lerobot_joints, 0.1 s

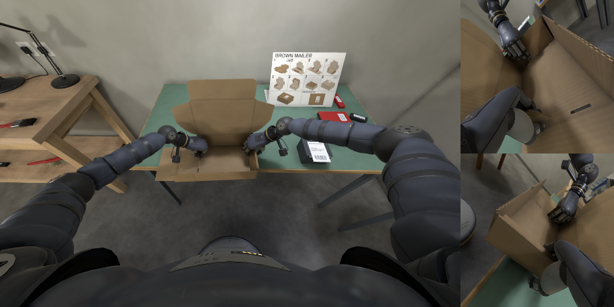R joints 74 35 -105 77 113 -37 -68, 554 -120 853, 14 -4 -99, 0 100 -4, 32, tips 15 28 124, 21 74 126, 4 75 126, -13 74 122, -28 73 109. L joints 46 38 -65 80 81 -49 -53, 554 141 836, 13 3 -99, -23 97 0, 0, tips 15 -31 122, 21 -42 123, 3 -45 124, -12 -46 122, -27 -48 108. Torso joints 775. Base. Head 0 55. Camera 117 -1 1476, 57 0 -82, 0 -100 0
{"right_j1.pos": 73.5, "right_j2.pos": 35.2, "right_j3.pos": -104.8, "right_j4.pos": 77.0, "right_j5.pos": 112.8, "right_j6.pos": -37.5, "right_j7.pos": -68.0, "right_grip.pos": 33, "right_thumb_x.pos": 15.2, "right_thumb_y.pos": 27.6, "right_thumb_z.pos": 124.4, "right_index_x.pos": 21.0, "right_index_y.pos": 74.1, "right_index_z.pos": 125.7, "right_middle_x.pos": 4.4, "right_middle_y.pos": 75.2, "right_middle_z.pos": 125.7, "right_ring_x.pos": -12.5, "right_ring_y.pos": 74.2, "right_ring_z.pos": 122.1, "right_little_x.pos": -27.9, "right_little_y.pos": 73.3, "right_little_z.pos": 109.1, "left_j1.pos": 46.1, "left_j2.pos": 37.8, "left_j3.pos": -65.0, "left_j4.pos": 80.1, "left_j5.pos": 81.2, "left_j6.pos": -48.6, "left_j7.pos": -52.5, "left_grip.pos": 0, "left_thumb_x.pos": 15.1, "left_thumb_y.pos": -30.9, "left_thumb_z.pos": 122.2, "left_index_x.pos": 20.6, "left_index_y.pos": -42.3, "left_index_z.pos": 122.7, "left_middle_x.pos": 3.0, "left_middle_y.pos": -44.6, "left_middle_z.pos": 124.3, "left_ring_x.pos": -12.5, "left_ring_y.pos": -46.3, "left_ring_z.pos": 121.5, "left_little_x.pos": -27.4, "left_little_y.pos": -48.3, "left_little_z.pos": 108.5, "t1.pos": 775.1, "forward.pos": 0.0, "left.pos": 0.0, "turn_left.pos": 0.0, "pan.pos": -0.3, "tilt.pos": 55.2}

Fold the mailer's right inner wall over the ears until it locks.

{"right_j1.pos": 76.6, "right_j2.pos": 34.1, "right_j3.pos": -108.6, "right_j4.pos": 76.9, "right_j5.pos": 111.4, "right_j6.pos": -37.8, "right_j7.pos": -64.5, "right_grip.pos": 5, "right_thumb_x.pos": 17.2, "right_thumb_y.pos": 52.3, "right_thumb_z.pos": 114.9, "right_index_x.pos": 20.5, "right_index_y.pos": 62.4, "right_index_z.pos": 122.6, "right_middle_x.pos": 4.4, "right_middle_y.pos": 68.3, "right_middle_z.pos": 123.2, "right_ring_x.pos": -12.5, "right_ring_y.pos": 69.7, "right_ring_z.pos": 120.5, "right_little_x.pos": -27.8, "right_little_y.pos": 73.0, "right_little_z.pos": 109.1, "left_j1.pos": 44.9, "left_j2.pos": 36.9, "left_j3.pos": -65.0, "left_j4.pos": 77.6, "left_j5.pos": 82.4, "left_j6.pos": -47.7, "left_j7.pos": -55.1, "left_grip.pos": 0, "left_thumb_x.pos": 18.4, "left_thumb_y.pos": -55.6, "left_thumb_z.pos": 112.9, "left_index_x.pos": 18.6, "left_index_y.pos": -30.6, "left_index_z.pos": 116.9, "left_middle_x.pos": 5.2, "left_middle_y.pos": -37.8, "left_middle_z.pos": 120.4, "left_ring_x.pos": -11.7, "left_ring_y.pos": -43.0, "left_ring_z.pos": 119.9, "left_little_x.pos": -27.5, "left_little_y.pos": -48.1, "left_little_z.pos": 108.4, "t1.pos": 773.5, "forward.pos": -0.2, "left.pos": 0.0, "turn_left.pos": 0.0, "pan.pos": -0.3, "tilt.pos": 55.2}
